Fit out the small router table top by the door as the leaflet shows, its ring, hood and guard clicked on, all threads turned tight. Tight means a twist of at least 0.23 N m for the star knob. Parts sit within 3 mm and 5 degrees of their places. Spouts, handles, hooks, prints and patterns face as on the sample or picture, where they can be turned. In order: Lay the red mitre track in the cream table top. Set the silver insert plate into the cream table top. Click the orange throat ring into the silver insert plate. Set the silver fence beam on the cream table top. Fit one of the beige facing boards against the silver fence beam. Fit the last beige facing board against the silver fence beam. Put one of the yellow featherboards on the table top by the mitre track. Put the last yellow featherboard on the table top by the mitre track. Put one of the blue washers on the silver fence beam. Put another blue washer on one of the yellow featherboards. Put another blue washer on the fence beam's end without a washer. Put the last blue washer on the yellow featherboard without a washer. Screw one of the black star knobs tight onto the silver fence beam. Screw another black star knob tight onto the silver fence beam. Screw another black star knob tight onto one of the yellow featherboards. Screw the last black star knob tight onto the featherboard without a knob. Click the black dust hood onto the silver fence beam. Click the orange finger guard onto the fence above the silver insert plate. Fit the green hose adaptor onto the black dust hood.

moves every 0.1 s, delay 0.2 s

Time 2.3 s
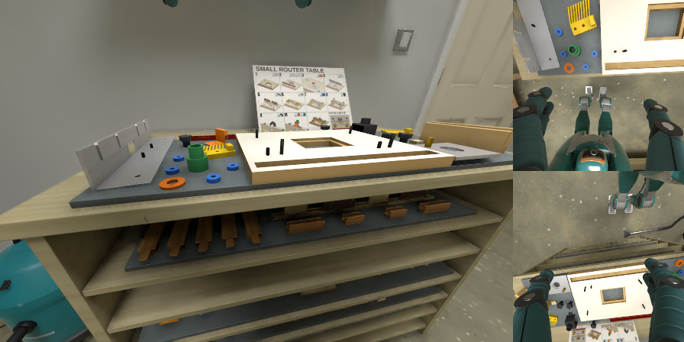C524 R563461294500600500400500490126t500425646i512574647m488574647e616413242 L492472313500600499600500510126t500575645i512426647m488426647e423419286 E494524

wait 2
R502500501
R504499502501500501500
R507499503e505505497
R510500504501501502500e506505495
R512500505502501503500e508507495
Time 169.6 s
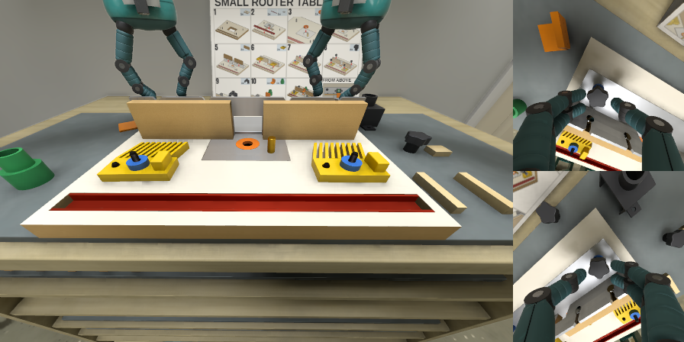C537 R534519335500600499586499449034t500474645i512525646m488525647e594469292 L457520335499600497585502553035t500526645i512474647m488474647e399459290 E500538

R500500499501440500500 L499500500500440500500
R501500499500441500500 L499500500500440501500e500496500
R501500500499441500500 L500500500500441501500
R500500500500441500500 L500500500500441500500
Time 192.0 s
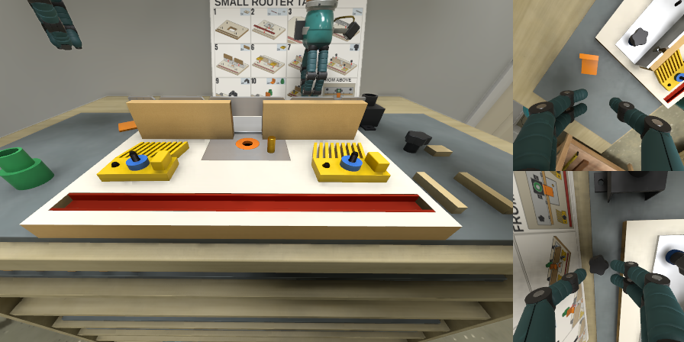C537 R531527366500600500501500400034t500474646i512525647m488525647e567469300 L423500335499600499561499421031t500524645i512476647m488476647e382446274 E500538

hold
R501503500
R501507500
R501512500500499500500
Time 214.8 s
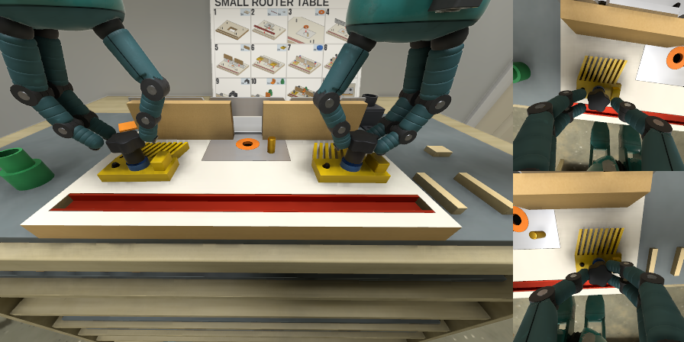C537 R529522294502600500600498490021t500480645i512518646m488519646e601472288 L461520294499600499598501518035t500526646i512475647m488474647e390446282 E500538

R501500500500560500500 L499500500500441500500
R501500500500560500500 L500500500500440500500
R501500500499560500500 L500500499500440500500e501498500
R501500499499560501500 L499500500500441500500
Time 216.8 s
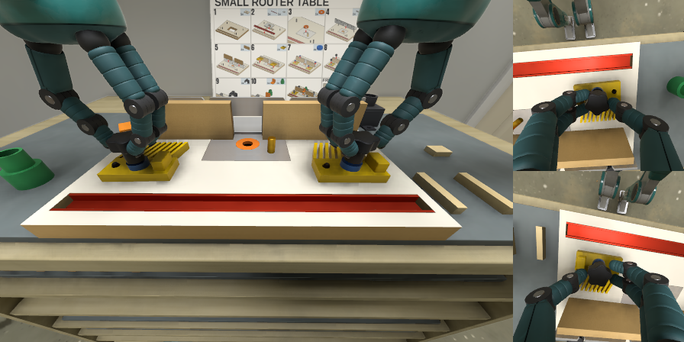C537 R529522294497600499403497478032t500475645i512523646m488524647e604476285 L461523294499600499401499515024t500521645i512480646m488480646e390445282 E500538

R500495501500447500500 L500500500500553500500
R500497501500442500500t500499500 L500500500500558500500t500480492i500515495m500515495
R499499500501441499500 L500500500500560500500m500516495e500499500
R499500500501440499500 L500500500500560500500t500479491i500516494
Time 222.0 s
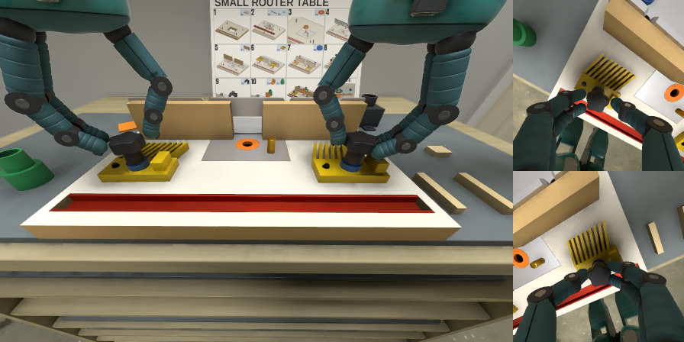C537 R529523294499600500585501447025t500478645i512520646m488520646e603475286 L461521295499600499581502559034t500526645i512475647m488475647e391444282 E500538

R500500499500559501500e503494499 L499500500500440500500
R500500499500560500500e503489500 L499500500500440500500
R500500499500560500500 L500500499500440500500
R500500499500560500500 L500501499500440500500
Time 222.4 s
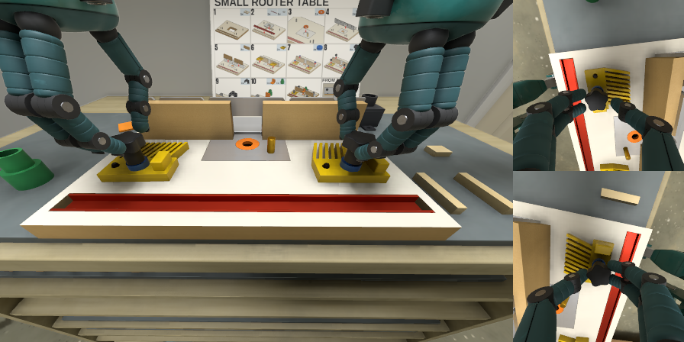C537 R529522294499600500512500401025t500478645i512520646m488520646e603475286 L461521295499600499505501600034t500526645i512475647m488475647e391442282 E500538

R500500499500559501500 L500502499500441501500
R500500499500557501500 L499504500500442501500e501499501
R500500500500549500500 L499505500501451500500e500499500
R500500500500537500500t500519493i500485495m500484495 L500504500501463500500t500496500i500504500m500504500
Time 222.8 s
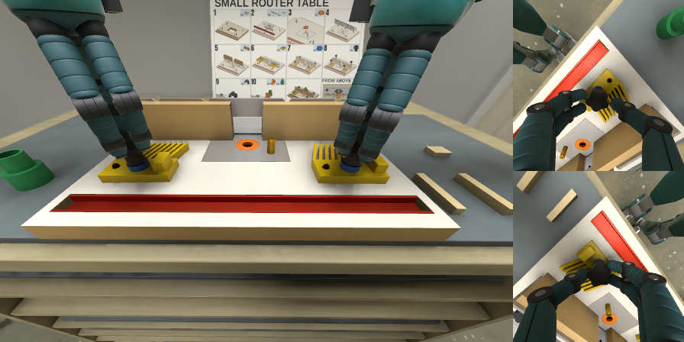C537 R529523294499600500430499428025t500478645i512520646m488520646e603475286 L461521294499600499426500567034t500526645i512475647m488475647e391443282 E500538

R500500500500522500500t500507498i500495499m500495499 L500503499500478500500i500505500m500505500
R500500500500510500500t500499500i500501500m500501500 L500501500500490500500t500496500i500505500m500505500
Rt500498500i500502500m500502500 Lt500501500i500501500m500505500
R500500500500501500500t500498500i500502500m500503500 L500501500500499500500t500495499i500504499m500504499
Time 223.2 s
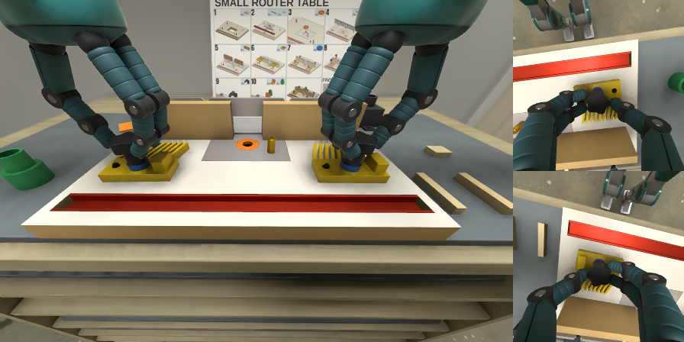C537 R529523294499600500403499476026t500478645i512521646m488521647e603477286 L461523294499600499401499517030t500524645i512476647m488477647e391443282 E500538

Lt500485495i500512496m500511496
Ri500501500 Lt500476490i500519493m500517493
R500500500500498500500 L500500500500502500500t500481492i500515495m500513495
R500498500500488500500 L500500500500512500500t500481493i500515495m500513496
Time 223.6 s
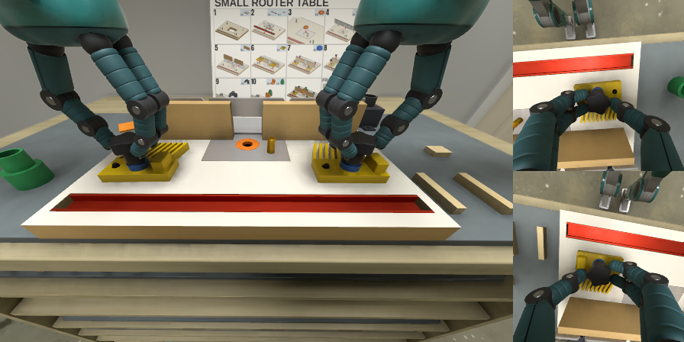C537 R529523294499600500402499479032t500475645i512523647m488524647e603477286 L461523295499600499401499513027t500523645i512478647m488480646e391443282 E500538

R500496500500474500500 L500500500500524500500
R500495501500459500500 L500500500500538500500e500499500
R500495501500447499500i500501500m500501500e500490502 L500500500499549500500
R500497500500442499500 L500500500499555500500
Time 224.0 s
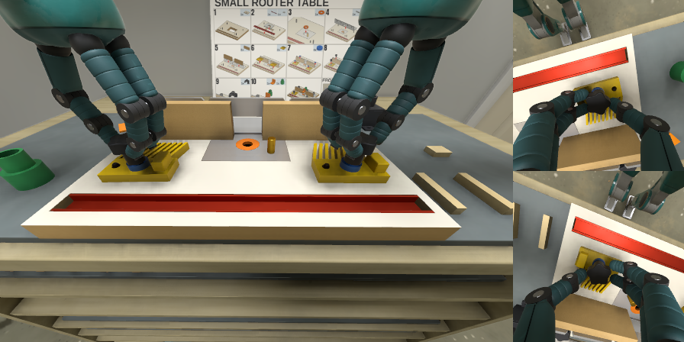C537 R529522294499600500411499454032t500475645i512524647m488524647e603476286 L461523295499600499408500538026t500522645i512478646m488480646e391444282 E500538

R499498501500440500500t500499500 L500500500500556500500
R499500500500440500500i500501500 L500500500500556500500
R500500500500441500500 L500500500500556500500t500480493i500517495m500515495e500498500
R500500500500441500500m500501500 L500500500500556500500t500478491i500519494m500517494
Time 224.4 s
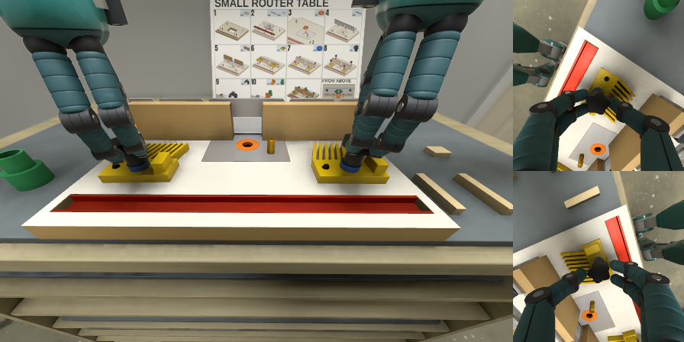C537 R529521294500600499478499402033t500474645i512525647m488525647e603473287 L461523295499600499464501593026t500522645i512478646m488480646e391444283 E500538

R499500500500440500500 L500500500500556500500t500476490i500521493m500519493
R499500500500440500500 L499500501500555500500t500475489i500522492
R499500500500440500500 L499500501500555500500e500500500
R500500500500441500500 L499500501500556500500m500520493
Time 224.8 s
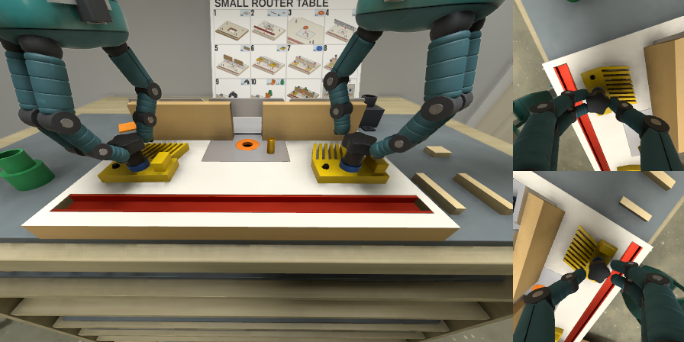C537 R529521294500600499562500421035t500474645i512525647m488525647e603472287 L461523294499600499545501589026t500522645i512478647m488480646e391444283 E500538

R500500500500441500500 L499500501500556500500
R499499500500440500500e500494501 L499500501500556500500e500499500
R499500499500440500500 L500500501500555500500
R500500500500441500500 L500500501500555500500
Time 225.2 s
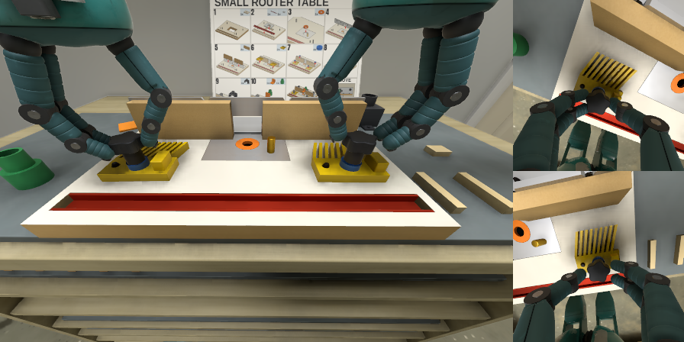C539 R528523295500600499600500501035t500474645i512525647m488526647e601474290 L460526293499600499596501530026t500522645i512478647m488480646e390448280 E500538

R501500500500441500500 L500500501499556500500
R501500500500440500500 L500500501499556500500e500499500
R500500500500440500500 L500500501500556499500
R500500500500441500500 L500500501500556499500
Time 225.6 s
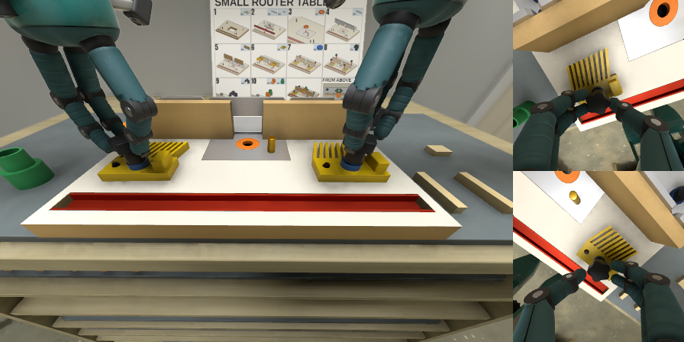C539 R528523295500600500562500578035t500474645i512525647m488526647e602473290 L460526293499600498586500449026t500522645i512478647m488480646e390448281 E500538

R501501500500441500500 L500500501500554499500e499500499
R501500500500440500500 L501500501500546500500
R501500500500440500500 L501500501500535500500
R500502500500440500500e501496500 L501500501500522500500
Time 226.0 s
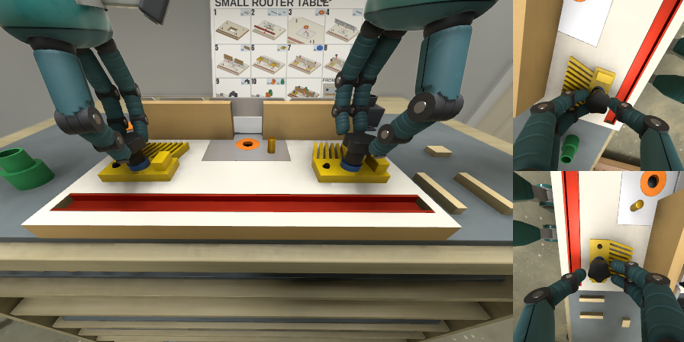C537 R529520294500600500481500598035t500474645i512525647m488526647e603469287 L461523294499600499522499403024t500521645i512479646m488482646e390445283 E500538

R500505501499442500500 L502500500500511499500m500515493
R501505501499451500500 L502499500500505499500
R501505500500464500500t500503501i500496500m500495500
R501503500501478500500t500504501i500495500m500494500
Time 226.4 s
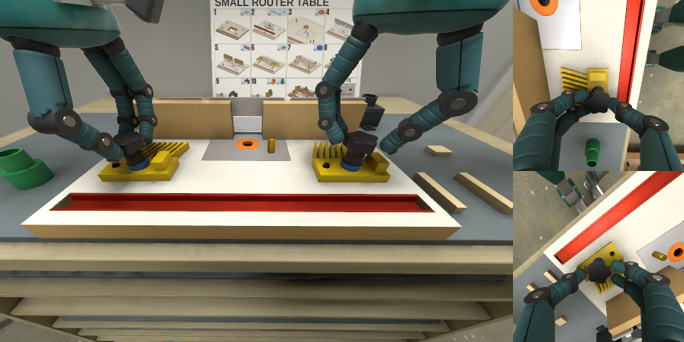C537 R529521294500600499413500549035t500474645i512525647m488526647e603468287 L461523294499600499496499400023t500521645i512479646m488484646e390446283 E500538

R500501500500490500500t500504500i500495500
R500500500500497500500t500506500i500495500m500499500
R500500500500499500500t500503499i500499500m500498499
Rt500512496i500492497m500490497
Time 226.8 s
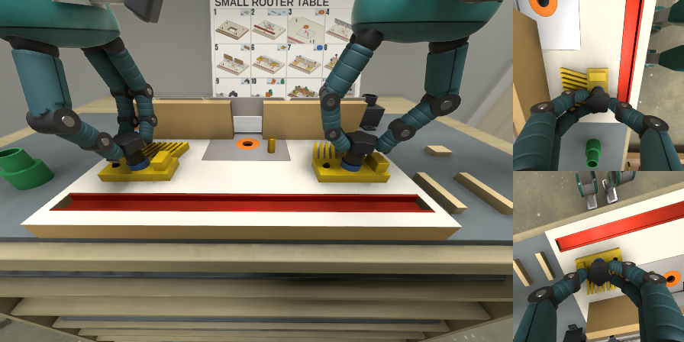C537 R529522294500600500403500523029t500476646i512521647m488522647e604469287 L461523294499600499496499400022t500521645i512479646m488483646e390446282 E500538

Rt500521491i500485494m500483494
R500500500500502500500 Lt500482493i500517494m500511496
R500500500500512500500i500486495 Lt500494498i500506499m500504499
R500500500500526500500 Lt500501500i500499500m500499500
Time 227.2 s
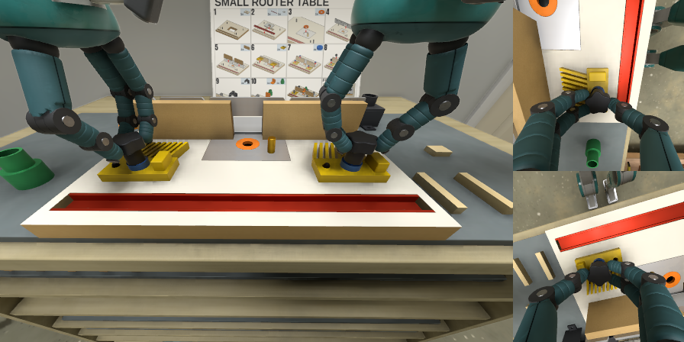C537 R529522294500600500403500522025t500478645i512520646m488521647e604469287 L461523294499600499496499400023t500521645i512479646m488483646e390446282 E500538

R500500500500541500500 Lt500502500i500498500m500498500
R500500500500553500500 Lt500502500i500498500m500498500
R500500500500558500500 L502500500
R500500500500560500500 L501499500
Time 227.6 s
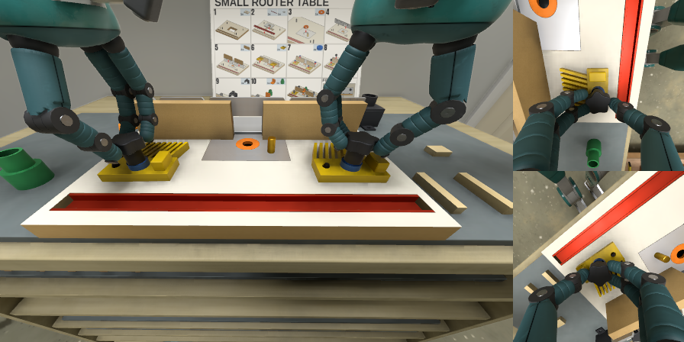C537 R529522294500600500423500564025t500479645i512520646m488521647e604469287 L461523294499600499495499400027t500523645i512477647m488481646e390446282 E500538

R500500500500560500500e500500500 L501495500
R500500500500560500500 L500488500
R500500500500560500500 L499480502500498500500m500500499
R500500500500560500500t500520492i500486495m500483494 L497476505500494500500t500499500
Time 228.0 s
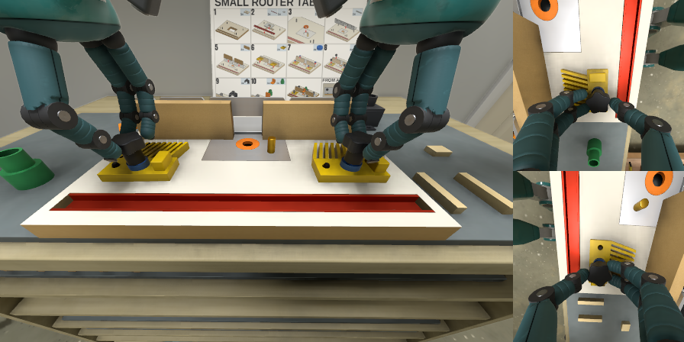C537 R529522294500600500501500600025t500479645i512520646m488521646e603471287 L461521294500600499494499400029t500524645i512476647m488480646e390445282 E500538

R500500501500560500500t500519493m500484495 L493477513500484500500m500497500e495486492
R500500501500560500500 L487481523499474500500t500497501i500504500m500499501e496488492
R500500501500559500500i500487496 L482486532499464500500t500496499i500505499m500502500
R500500501500559500500 L479490538500456500500t500498501i500503500m500501501
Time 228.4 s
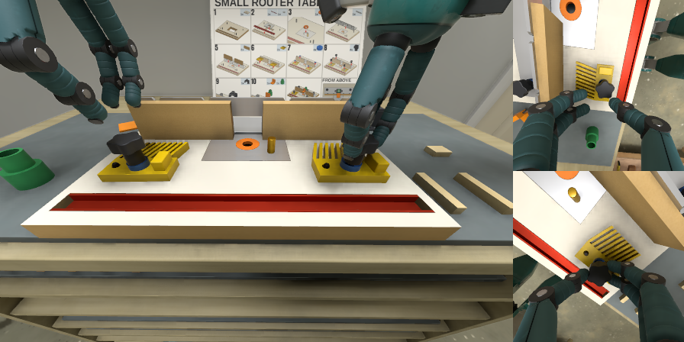C537 R529523294500600499579500562024t500479645i512519646m488520646e603472287 L459512298500600499511499401028t500523645i512476647m488480646e389440280 E500538

R500500500500560500500t500521491i500486495 L477494541500452500500t500493498i500505498m500505499
R500500500500560500500t500519493i500487496 L477497543501451500500t500501500i500500501m500499500e500500500
R501500501500560500500m500485495 L476501543501451500500t500501500m500499500e503501503
R501500500500560500500 L477504543500451500500t500503501i500499501m500498501e505501505
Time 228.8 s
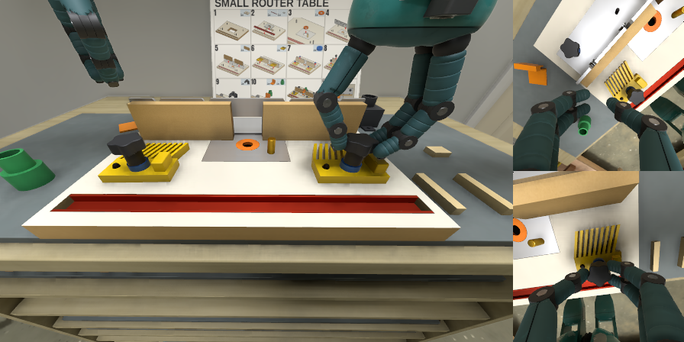C537 R529523294500600500598500478024t500478645i512519646m488520647e602474287 L450508315500600498570499429020t500519645i512481646m488482646e387439277 E500538

R501500500500560500500 L477507542500451500500
R501500500500559500500t500522491i500485495m500483494 L477511542501451501500
R501500500500559500500t500519492i500487495m500485495e501495501 L478516540501454501500
R501500500500560500500t500522491i500485495m500483494e502487502 L481520536501459500500
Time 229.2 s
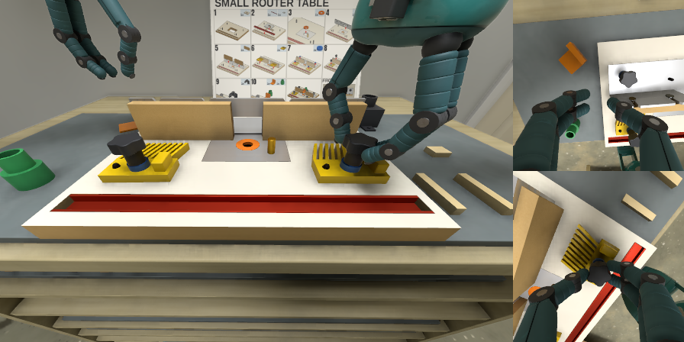C537 R529523294500600500544500410024t500478645i512519646m488520647e602476286 L439511334501600499600499495024t500521645i512480647m488480647e389440280 E500538

R501500500500560500500t500521492i500486495m500484495 L485523527500468500500
R501500500500560500500t500523490i500484494m500482493 L489523519500478501500
R501500500500560500500t500525489i500482493m500480492 L495519511501488501500
R501500499500558500500t500520492i500486495m500484494 L498513504501495500500
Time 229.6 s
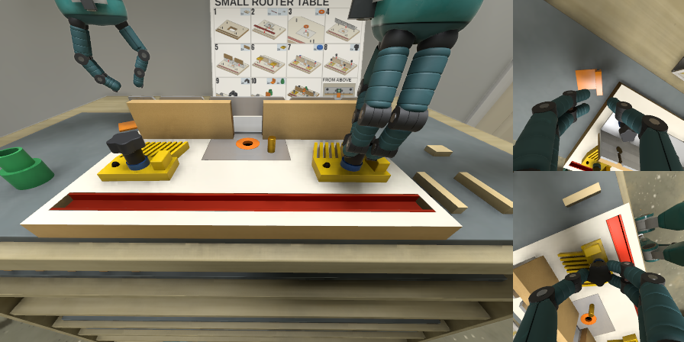C537 R529523294500600500458500409024t500479645i512519646m488520647e603473287 L432519348501600498587500549024t500521645i512480647m488480647e393445285 E500538

R501500499500548500500t500519493m500485495 L499507501
R500500499500536500500t500515494i500489496m500488496
R500500500500522500500t500505498i500496499m500496499 L501501500
R500500500500511500500t500499500i500501500m500501500
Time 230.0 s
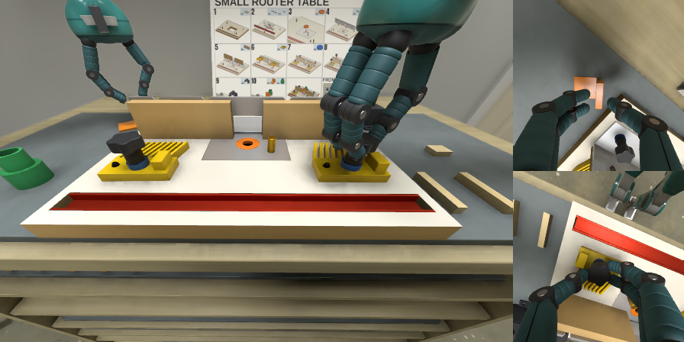C537 R529523294500600500406500465024t500479645i512519646m488520646e603475286 L431524350501600499583500555024t500521645i512480647m488480647e395449287 E500538

Rt500498500i500502500m500502500
Rt500497500i500503500m500503500
Ri500503500m500503500
Rt500498500i500503500
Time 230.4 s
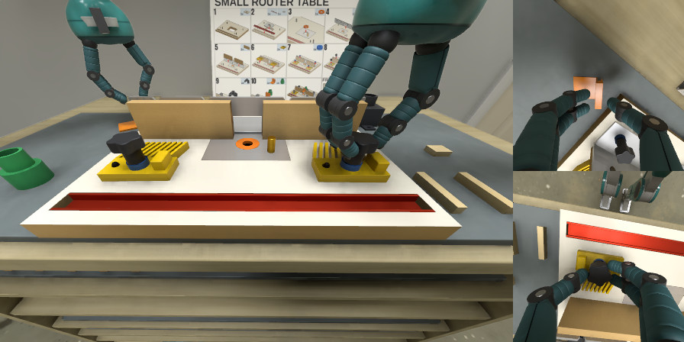C537 R529523294500600500402500479029t500476645i512522646m488523647e603476286 L431525350500600499583500555024t500521645i512480647m488480647e395449287 E500538

R500499500500498500500
R500497500500488500500i500502500
R500496500500475500500e501492501
R500495500500459500500
R499495500500447500500
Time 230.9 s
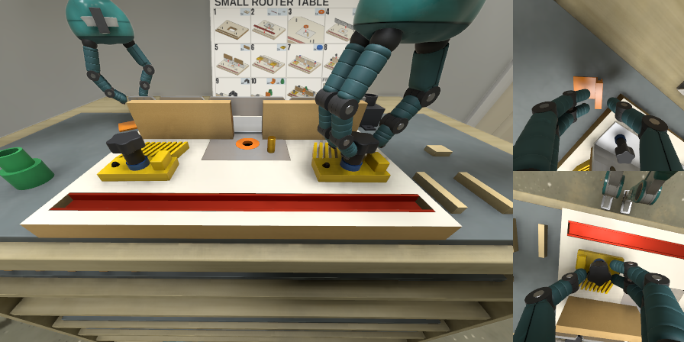C537 R529522294500600500404500472034t500474645i512524646m488525647e603476286 L431525350500600499583500555024t500521645i512480647m488480647e395449287 E500538

R499497500500442500500t500499500
R499499500500440500500
R500500500500440500500
R500500500500440500500
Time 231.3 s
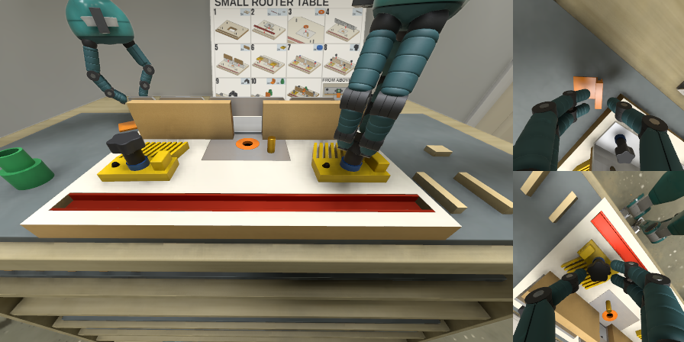C537 R529520294500600500446500416034t500474645i512525646m488525647e603473287 L431525350500600499583500555024t500521645i512480647m488480647e395449287 E500538

R500500500500440500500
R499500500500440500500e500495501
R499500499500441500500
R500500499500441500500
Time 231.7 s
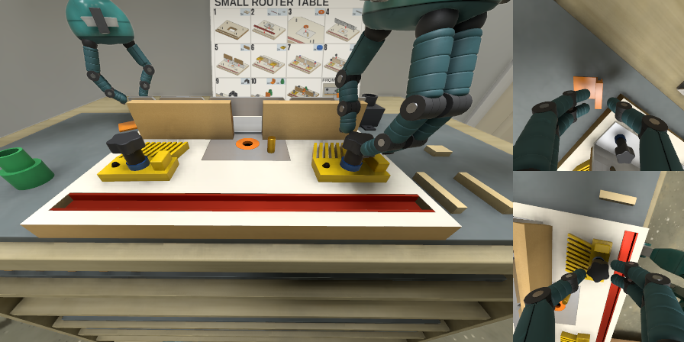C537 R529520294500600500533500405035t500473645i512525646m488525647e603472287 L431525350500600499583500555024t500521645i512480647m488480647e395449287 E500538

R500500499500440500500
R500500500500440500500
R500500500500440500500
R500500500500441500500e500495500
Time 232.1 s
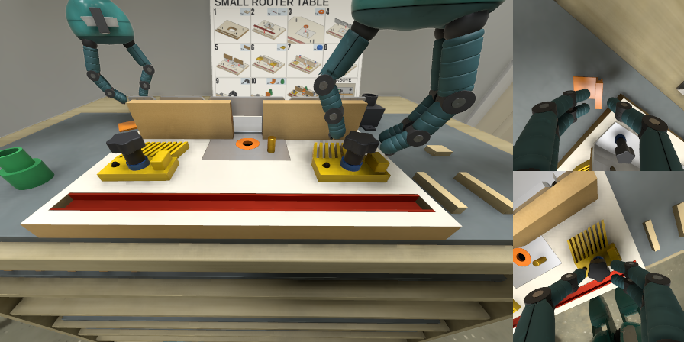C537 R529520294500600499594500466035t500473645i512525646m488525647e603471287 L431524350500600499583500555024t500521645i512480647m488480647e395449287 E500538

R501500500500441500500
R501500500500440500500
R500500499500440500500
R500500500500441500500
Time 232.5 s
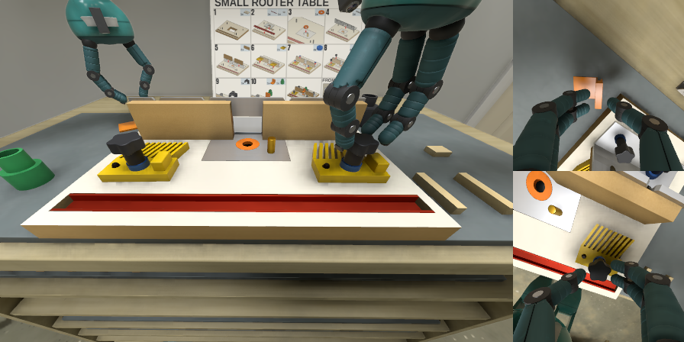C537 R529520294500600500586500551035t500473645i512525646m488525647e603469287 L431524350501600500583500555024t500521645i512480647m488480647e395449286 E500538

R501500500500441500500
R501500500500440500500
R500500500500440500500
R500500500500440500500e501495500
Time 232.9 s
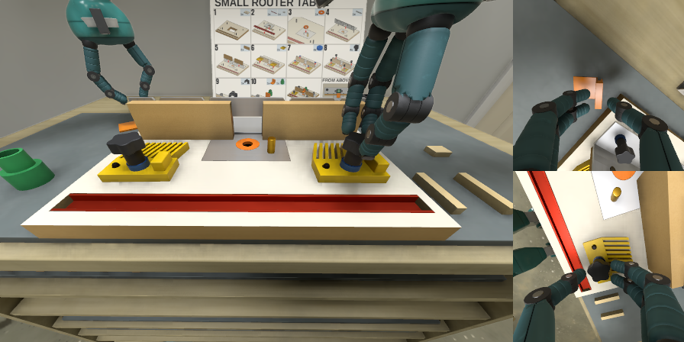C537 R529521294500600500514500599035t500473645i512525646m488525647e603469287 L431525350500600499583500555024t500521645i512480647m488480647e395449287 E500538

R500502500500440500500
R500504500500442500500
R501505500499452500500
R500505500500464500500t500504500i500496500m500495500
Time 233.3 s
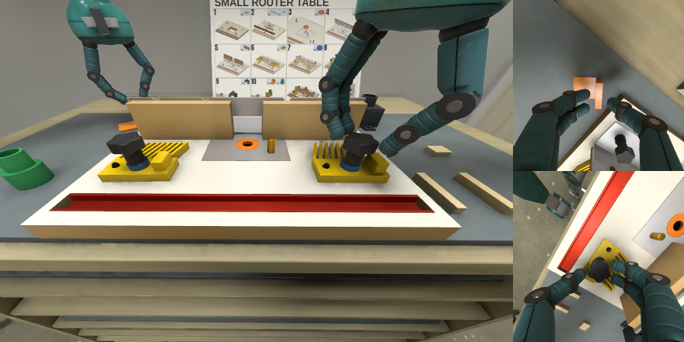C537 R529521294500600500431500573035t500473645i512525646m488525647e603468287 L431525350500600499583500555024t500521645i512480647m488480647e395449287 E500538

R500503500500478500500t500505500i500495500
R500501500500489500500t500505500m500495500
Rt500505500i500495500m500494500
Rt500501500i500495500m500499500
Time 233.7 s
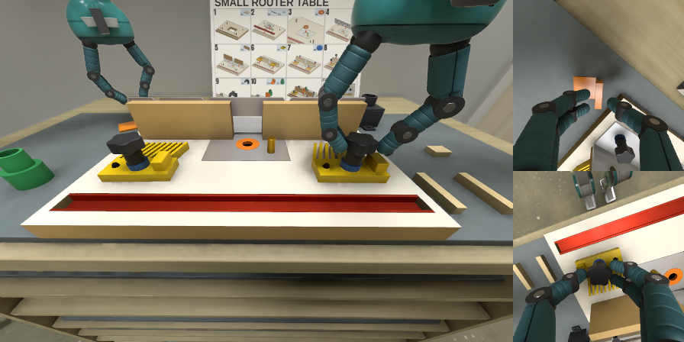C537 R529523294500600500403500525030t500476645i512523646m488522647e604469287 L431525350500600499583500555024t500521645i512480647m488480647e395449287 E500538

Rt500505498i500496499m500496498
Rt500515494i500489496m500488495
R500500500500502500500t500520492i500486495m500485494
R500500500500512500500i500487495
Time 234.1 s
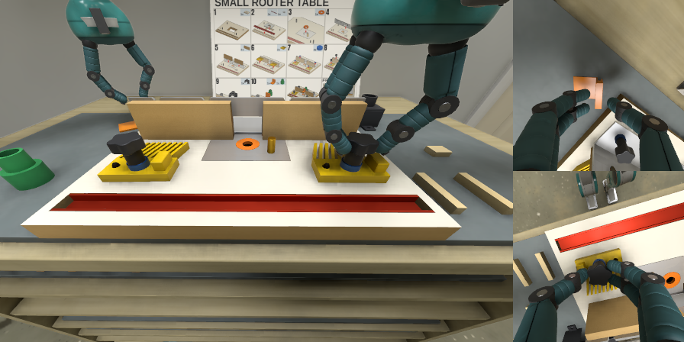C537 R529523294500600500402500522025t500478645i512520647m488521647e604468287 L431525350500600499583500555024t500521645i512480647m488480647e395449287 E500538

R500499500500524500500i500486495m500485495
R500499500500539500500
R500500500500551500500t500519493m500484495
R500500500500557500500t500519492i500485495e499500500
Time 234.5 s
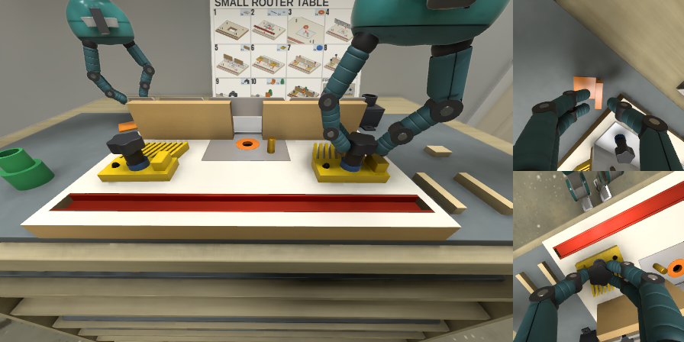C537 R529523294500600500411500546023t500480645i512519646m488520646e604469287 L431525350500600499583500555024t500521645i512480647m488480647e395449287 E500538

R500500500500557500500t500520491i500485494
R500500500500557500500i500484494m500483494
R500500500500558500500t500523490i500482493m500481493
R500500500500558500500t500525488i500481492m500479492
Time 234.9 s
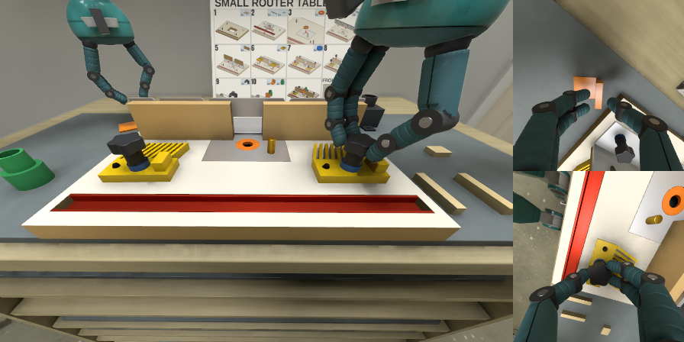C537 R529523294500600500474500597023t500480645i512519646m488520646e603470287 L431525350501600499583500555024t500521645i512480647m488480647e395449287 E500538

R500500500500557500500
R501500500500557500500
R501499500500557500500e500500500
R501499500500557500500
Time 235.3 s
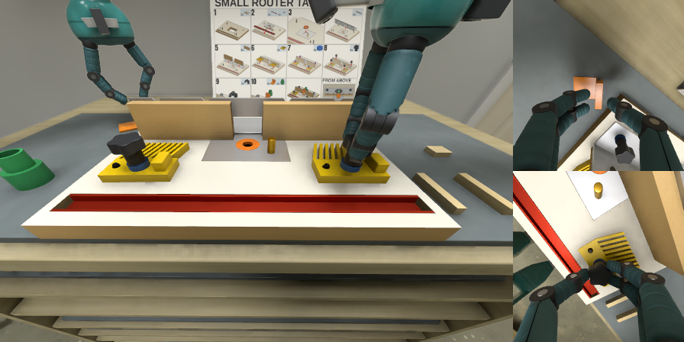C537 R529523294500600500556500583022t500480645i512519646m488519646e603472287 L431525350500600499583500555024t500521645i512480647m488480647e395449287 E500538

R501500500500558500500
R501500500500558500500
R501499500500557500500
R501499500500557500500
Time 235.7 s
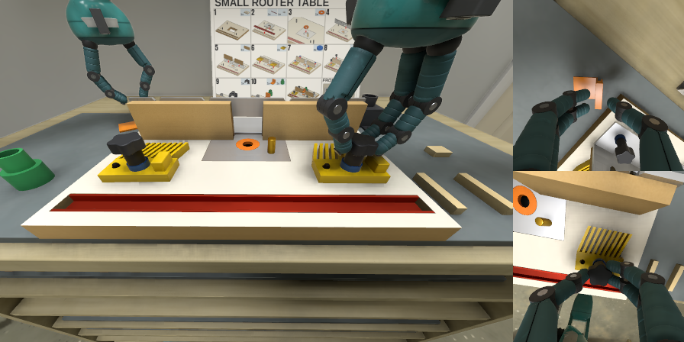C537 R529523294500600500599500511022t500480645i512519646m488519646e603473287 L431525350501600499583500555024t500521645i512480647m488480647e395449286 E500538

R501500499500558500500
R501499499500558501500
R501499499500557501500e501501499
R501500499500557500500
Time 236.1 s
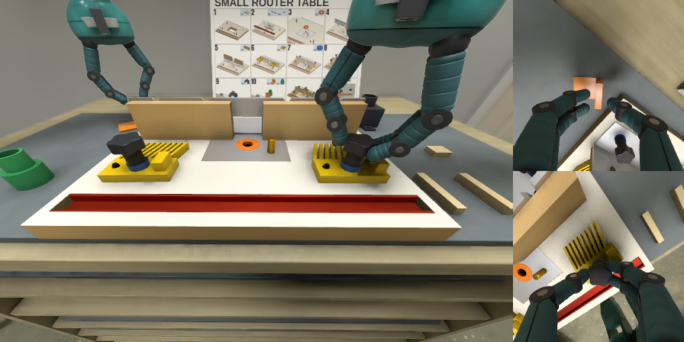C537 R529523294500600500574500432022t500480645i512519646m488519646e602475287 L431525350501600499583500555024t500521645i512480647m488480647e395449286 E500538

R501500499500556500500
R500499499500548500500
R500499499500536500500
R500499499500522500500
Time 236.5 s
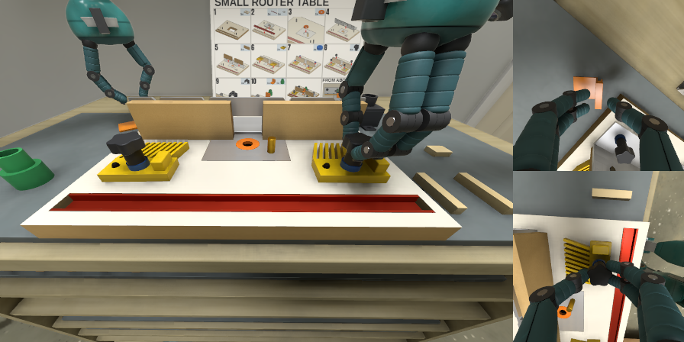C537 R529523294500600500501500400022t500480645i512519646m488519646e603476286 L431525350500600499583500555024t500521645i512480647m488480647e395449287 E500538

R500499499500512500500
hold
hold
Rt500519492i500486495m500484494
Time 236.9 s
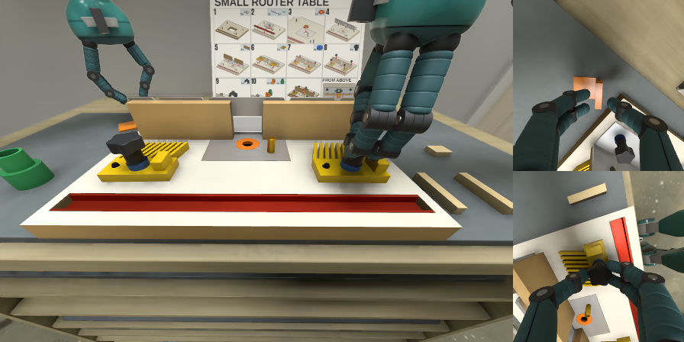C537 R529523294500600500475500403023t500480645i512519646m488520646e602477286 L431525350500600499583500555024t500521645i512480647m488480647e395449286 E500538

Rt500507498i500495499m500494499
Rt500499500i500501500m500501500
Rt500498500i500502500m500502500
Rt500498500i500503500m500503500
R499500500
hold
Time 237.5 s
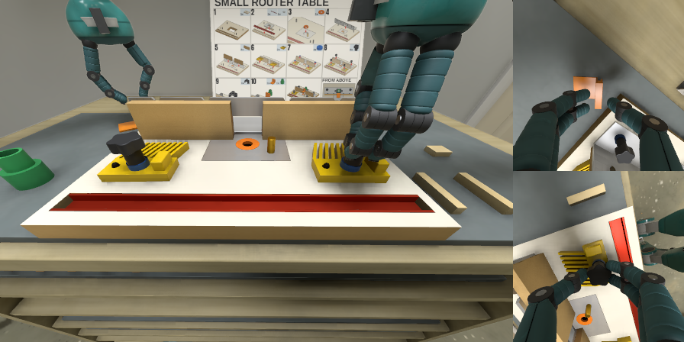C537 R530523294500600500474500403027t500477645i512519646m488521647e602477286 L431525350500600499583500555024t500521645i512480647m488480647e395449287 E500538

Ri500502500
R499499500t500500499i500502500
R500495500e501492501
R500489500t500501499e502483502
R501480502e502476503
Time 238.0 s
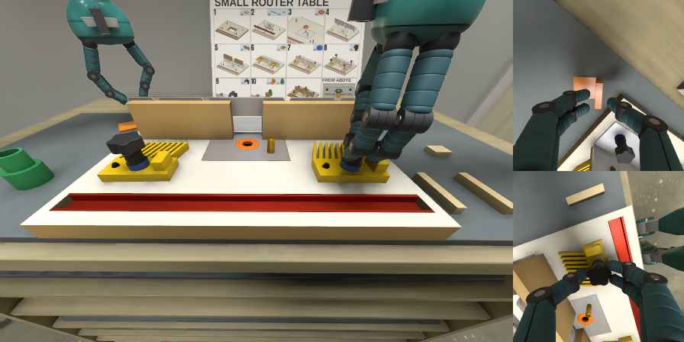C537 R529523294500600500473500404030t500475645i512522646m488523647e602477286 L431525350500600499583500555024t500521645i512480647m488480647e395449287 E500538

R504475506500499500500t500501500m500501500e503477501
R511476517500498500500t500500501
R518480530500496500500t500496501i500504500m500504500
R524487541499494500500
